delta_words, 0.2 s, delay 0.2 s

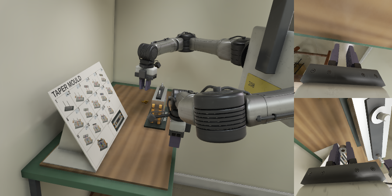R 20 383 1069, -1 100 0, 91 1 -42, 19. L 144 474 737, -2 100 1, 18 0 98, 23. Base. Camera 542, 3 38 92, 100 -8 0

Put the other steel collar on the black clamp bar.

R right 17 up 45 near 33 tipaway 0 close 11 L right 0 B500500500
